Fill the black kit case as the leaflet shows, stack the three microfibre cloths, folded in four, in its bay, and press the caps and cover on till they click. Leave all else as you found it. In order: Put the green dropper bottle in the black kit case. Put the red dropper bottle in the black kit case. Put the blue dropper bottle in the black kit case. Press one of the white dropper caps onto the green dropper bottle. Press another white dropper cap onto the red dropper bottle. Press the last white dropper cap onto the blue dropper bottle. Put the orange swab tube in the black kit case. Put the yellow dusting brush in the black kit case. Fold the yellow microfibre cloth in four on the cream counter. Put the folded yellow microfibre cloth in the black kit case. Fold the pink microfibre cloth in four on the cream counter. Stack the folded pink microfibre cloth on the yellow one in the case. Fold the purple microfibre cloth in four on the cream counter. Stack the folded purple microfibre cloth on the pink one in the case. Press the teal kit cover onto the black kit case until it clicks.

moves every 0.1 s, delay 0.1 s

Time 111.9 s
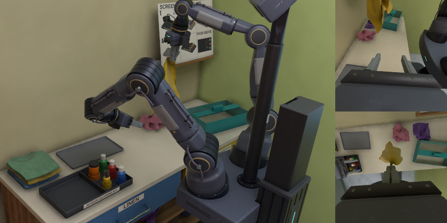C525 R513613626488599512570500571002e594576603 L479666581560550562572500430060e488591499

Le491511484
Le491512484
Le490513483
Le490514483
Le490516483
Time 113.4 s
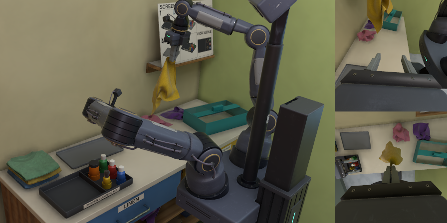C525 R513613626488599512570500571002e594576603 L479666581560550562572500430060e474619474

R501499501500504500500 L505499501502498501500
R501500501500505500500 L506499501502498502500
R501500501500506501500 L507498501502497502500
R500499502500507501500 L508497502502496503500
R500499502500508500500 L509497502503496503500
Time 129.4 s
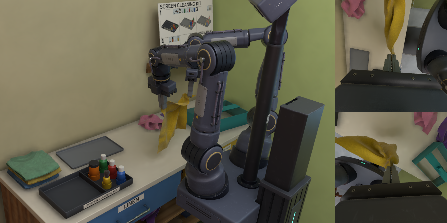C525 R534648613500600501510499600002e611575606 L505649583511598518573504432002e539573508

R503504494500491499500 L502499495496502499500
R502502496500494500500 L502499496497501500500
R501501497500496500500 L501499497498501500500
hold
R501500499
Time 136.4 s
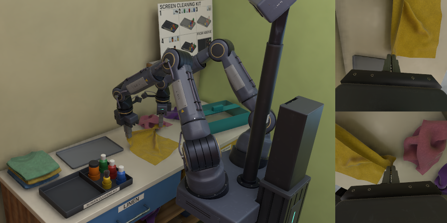C525 R506702646500600500500500600002e564596622 L470700611512598513572500430002e515597567

R497500501500499500500 L499500500500499500500
R492502503500497500500 L496502500500498500500
R486504506500496500500 L493505500500496500500
R481506508500495500500 L491507500500495500500
R477506510500494500500 L489509500500494500500
R476507511500493500500 L489509500500493500500
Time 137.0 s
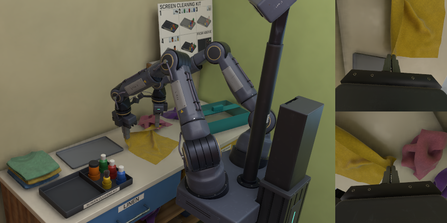C525 R499704649500600500493500600002e558603625 L467703611511598513576500435002e512599569

R477506511500493501500 L489508500500493500500
R478506510500494501500 L490507500500494501500e496510508
R484504508500496500500 L492506500500495501500
R490503504501497500500 L495503500
R495501501
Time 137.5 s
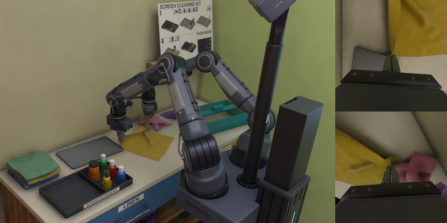C525 R488708654501600500483500599002e551612627 L461707612509599514582500443002e510603571

L500500500500499500500
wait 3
L501499499
hold
R502497499500499500500 L502497498
R503495499 L504495497500499500500
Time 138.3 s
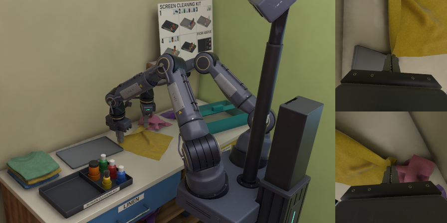C525 R487708654500600501482499598002e551612627 L461707612509599514583500444002e510603571

R505493497500498500500 L508491495500498500500
R508490495500496500500 L512487493500496500500
R510487493500495500500 L516484491500495500500
R512485493500494500500 L519482488500494500500
R513485492500494500500 L521481487500494500500
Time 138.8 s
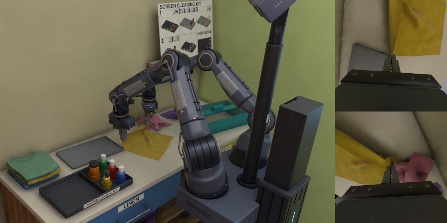C525 R490703652500600501476499597002e556607626 L466702609508599515586501449002e517596566

R514486492500494500500 L522482488500494500500e521484488
R514488492500494500500 L521486488500494500500e520487490
R514492493499494500500 L521490489500495499500e517489490
R513496493499495500500 L519495490500496499500
R514500493500496500500 L519500490500496500500
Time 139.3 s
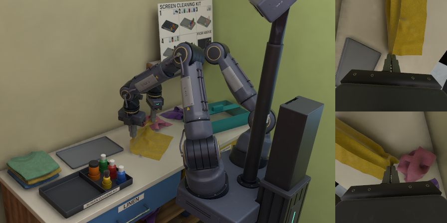C525 R497698649500600500466500594002e562600626 L477694603507598516591500458002e526588560

R516504492500497500500 L520506489500496500500
R517508491500497500500 L521510489499496500500
R517511492500496500500 L521514490500497500500
R518513492500496500500 L522516491500497500500
R518514491500497500500 L521517490500497500500e507501503
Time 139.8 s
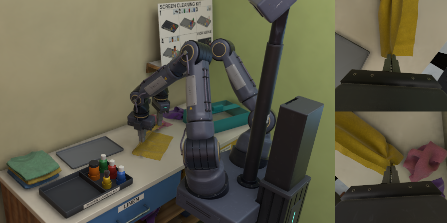C525 R506702645500600500459500591002e567597626 L488700598506598517593500464002e531586558

R516514491500497500500 L520517490500497500500e507502505
R515513492 L518517491500497500500e503503504
R513512493501498500500 L516515493500497500500
R511509495501498500500 L512512494
R507506496 L508508496500499500500
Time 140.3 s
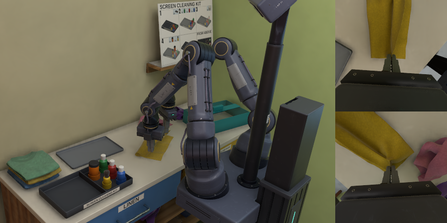C525 R513709641500600500455499590002e568596626 L497708594505598517595501469002e533587559

R504503498 L505505498
hold
hold
R501499499
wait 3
R501501499500499500500 L502501498500499500500
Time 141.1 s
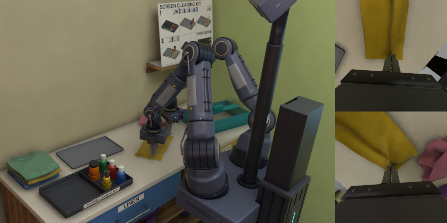C525 R515710641500600500455499589002e568596626 L499710594505599517595500470002e533587560

R503504498500498500500 L504503497
R504506498500498500500 L507505496500498500500
R504507498500498500500 L508506496500498500500
R504506498500498500500 L507506497500498500500
R503505498500498500524 L505505497500498500514
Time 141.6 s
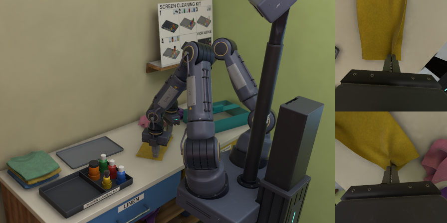C525 R516713640500600500452500588002e568597626 L502713592504599517596501472002e533588560

hold
hold
hold
hold
hold
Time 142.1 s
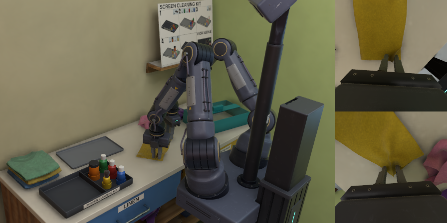C525 R517714640500600500451500587026e567597627 L502714592504599517596500474016e532588561

hold
hold
R501490500 L502492499
R501481499 L503484499
R501475499e509489493 L504480498
R501476499500500500508 L503481498500500500530
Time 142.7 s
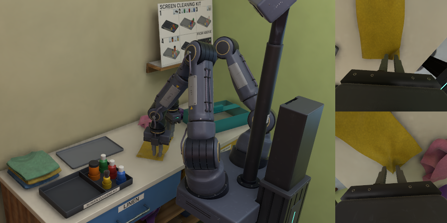C525 R517708640500600500451500587026e570594625 L503709592504598517596500474016e536585557

R501482501500502500500 L502488499500498500500e511497495
R503490503500504500500 L501495500500496500500e509501501
R506491507500508500500 L499499500499492500500
R508488510500512500500 L498499500499488499500
R511484512500514500500 L498499500499486499500
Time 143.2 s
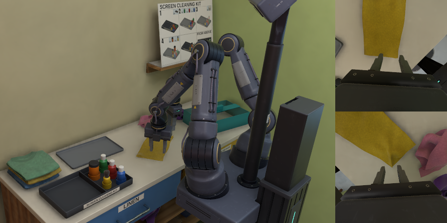C525 R519701643500600500461500592034e575590624 L503705592503599516599500484046e541585557

R512481514500516500500 L497498500498483499500
R513480515500518500500 L497498500498482499500
R513480516500518500500 L497498500498482499500
R513481515500517500500 L497498500498483499500e514508509
R512481514500517500500 L497498500498483499500
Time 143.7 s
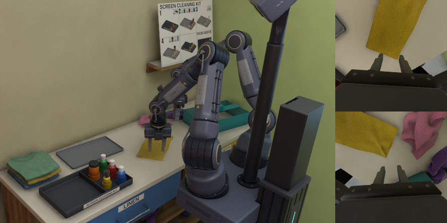C525 R525691651500600500491500600034e582587623 L501705592500599513599498516046e547588560

R513481515500517499500 L497498500498482499500
R512481514500517499500 L497498500498482499500
R511483513500516500500 L497498500498482499500
R509485511501513500500 L498499500498483499500e511510509
R507489508501509500500 L497498500498483499500
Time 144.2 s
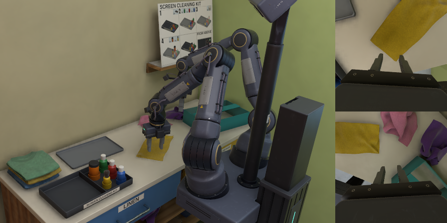C525 R531682659500600500520500598034e587584621 L500704593499600509588497547046e553592565

R504493504500506500500 L497498500499483499500
L496498500499482499500
R501498500 L497499500498482499500
L497498500498482499500e509512511
L497498500498483499500
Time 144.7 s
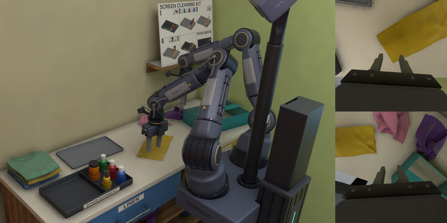C525 R532680660500600500525500597034e588584621 L498703593498600505568497573046e557597569

L497498500498483499500
L497499500498482499500
L497498500498482499500
L497498500498483499500
L497498500499485499500
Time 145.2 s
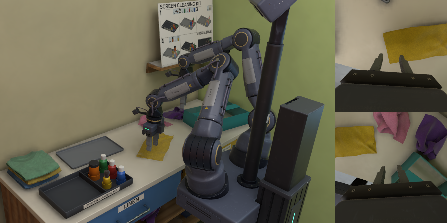C525 R532680660500600500525500597034e588584621 L496703594499600501542500591046e559601573

L497499499499486499500e502509507
L498499499499490499500
L499499500499494500500
hold
hold
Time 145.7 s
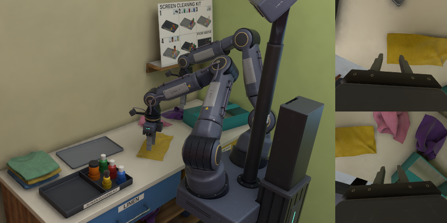C525 R532680660500600500525500597034e588584621 L495702594500600499527501596046e560604575

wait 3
R500499498 L500499498
L499499498
L499500498
hold
hold
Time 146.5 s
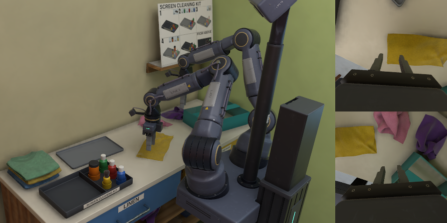C525 R532680660500600500525500597034e588584621 L495702594500600499527501596046e560604575

L501504499501499500494
L501509499
L501514499502498499500
L501518500502498499500
L502519500502498500500
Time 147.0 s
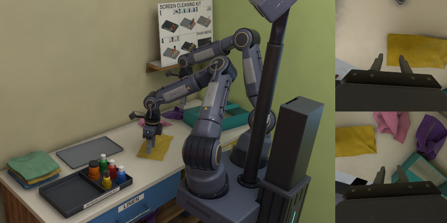C525 R532680660500600500525500597034e588584621 L495708594501600501524498597040e558605577

L502518500502499500500
L501514499501499500500e496507507
L500510499e498507506
L500506499e498505504
L500504499e498503503
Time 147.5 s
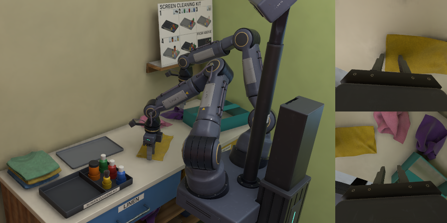C525 R532680660500600500525500597034e588584621 L496715594501600503523497597040e556608580

L500502499
R500500499
hold
L500502499500500500492
hold
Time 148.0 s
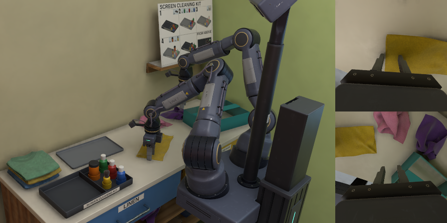C525 R532680660500600500525500597034e588584621 L496715594501600503523497597040e556609580

hold
hold
L501502498500500500492
hold
hold
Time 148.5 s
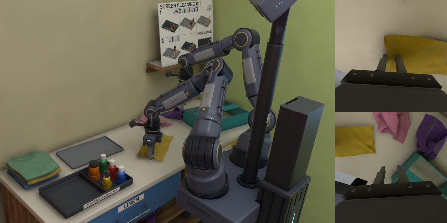C525 R532680660500600500525500597034e588584621 L496715594500600503523497597024e556608580

hold
L501502498500500500490
L501502498499500500490
hold
hold
L500502497500500500494
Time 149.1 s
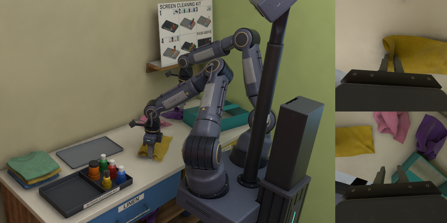C525 R532680660500600500525500597034e588584621 L496715595500600503523497597015e556608580

hold
hold
hold
L501502498499500500494
hold
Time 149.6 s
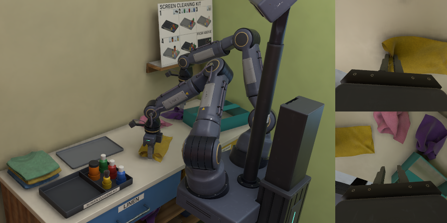C525 R532680660500600500525500597034e588584621 L496715594500600504523496597012e556608580

hold
hold
hold
L500501498
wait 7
R503498500 L501497499
R507497502500501500500 L501492500
R513495505500503500500 L501485502
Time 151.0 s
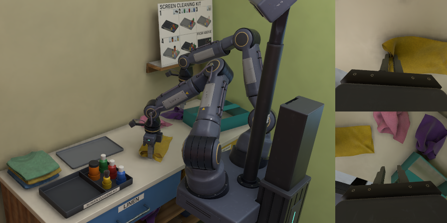C525 R533680661500600500526500597034e589583621 L496714594500600503523497597012e557608579

R518493507500504500500 L501480504
R522491509500504500500 L501479505
R525490511500504500500 L501480506e506496495
R527490513500504500500 L502482509e506499497
R529490513500505500500 L503485512500501500500e506501498
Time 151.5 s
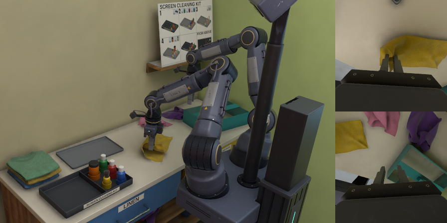C525 R544676667500600500533500595034e597581621 L496704598500600503523497597012e560605576

R528490512501505500500 L504486515499501500500
R526490511501505499500 L505486518
R524491510500504499500 L506487522498501500500
R520492509500503500500 L506489523
R515494506500503500500 L506492523
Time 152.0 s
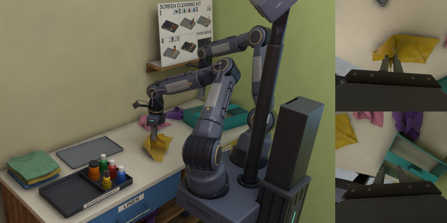C525 R557671673500600500540500592034e604580619 L499697609500600500524500597012e562607576

R510495503 L506495522500500500500
R504497501 L506499521e502511508
R501499500 L506502521
L505506521
L505509520
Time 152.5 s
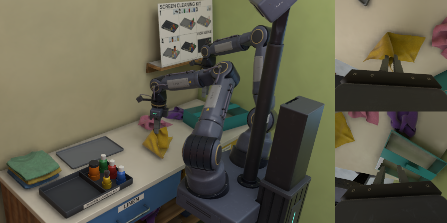C525 R560670675500600500541500591034e606580619 L502697621500600499525501597012e562612580

L505511518
L505511516
L505512515
L504512514
L504513513
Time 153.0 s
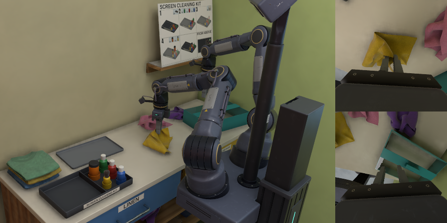C525 R560670675500600500541500591034e606580619 L504704630500600499524501597012e561617584

L504513512
L502511508e500514507
L501507505e500511505
L501504502e500506503
Le499501501
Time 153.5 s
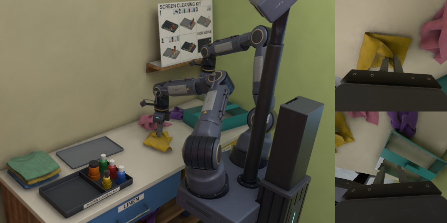C525 R560670675500600500542500591034e606580619 L505709635500600500524500597012e560623587

hold
hold
L500501500
L500503501
L501506503
L501508503
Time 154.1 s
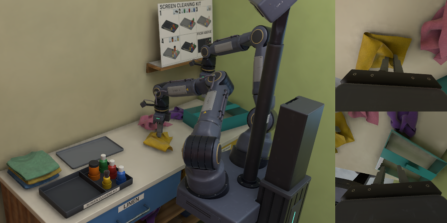C525 R560670675500600500541500591034e606580619 L505710636500600500524500597012e560624587

L501508503
L501505502500500500522
hold
L500500499
hold
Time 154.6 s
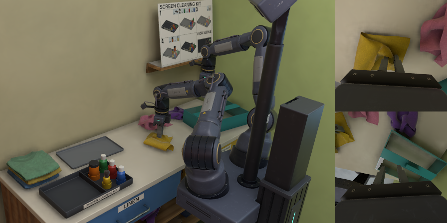C525 R560671675500600500541500591034e606580619 L506713637500600499524500597031e559625588

hold
hold
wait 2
L500491500
L501482501
L501476502
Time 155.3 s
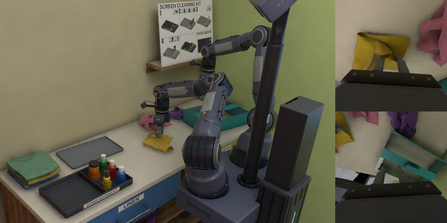C525 R560671675500600500541500591034e606580619 L506710637500600499525501597034e559624588

L501476500500500500496
L502482495500502500500
L504488488500504500500e509492493
L508492478500506500500
L510493470500508500500
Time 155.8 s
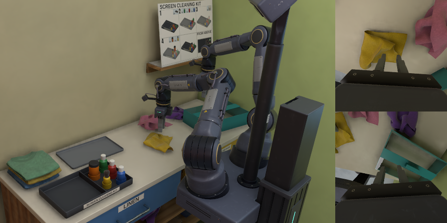C525 R560671675500600500541500591034e606580619 L507702633500600499529501596030e563618584

L512494464500509500500
L512495461500510500500e518481479
L512496463500510500500e517484480
L511497466500509500500
L508498474500507500500
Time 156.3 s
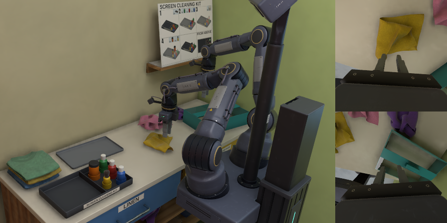C525 R560670675500600500541500591034e606580619 L514699615500600500545500589030e572608573

L505499482499504500500
L503499491499502500500
L501499496
hold
hold
hold
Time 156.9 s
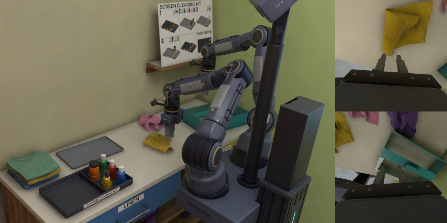C525 R560671675500600500541500591034e605580619 L516699611500600499549501587030e573606570

L502506498500503500497
L505514496500507500497
L507520494501508500500
L506521494501508500500e502507504
L504518496
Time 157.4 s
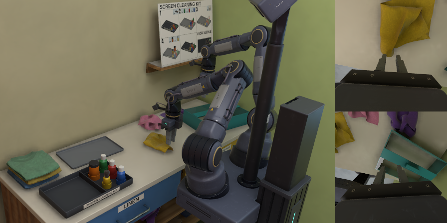C525 R560671675500600500541500591034e606580619 L518707609500600500558500581027e573607572

L502515498
L500512499500500500500
L500511499
L500510499
L500508499
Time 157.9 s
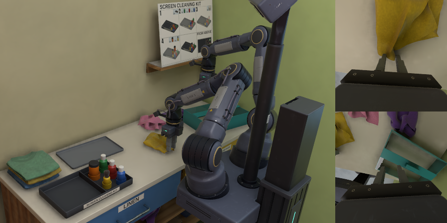C525 R560670675500600500541500591034e606580619 L518714609500600499559501581027e572610574

L500505499
L500503499
hold
hold
hold
hold
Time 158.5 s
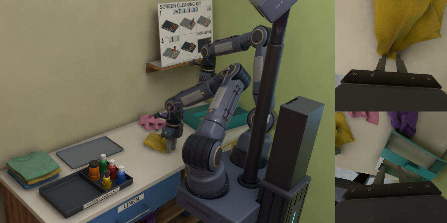C525 R560670675500600500541500591034e606580619 L518715609499600499559501581027e572611575

L500502499500500500494
hold
hold
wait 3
L500501499500500500492
hold
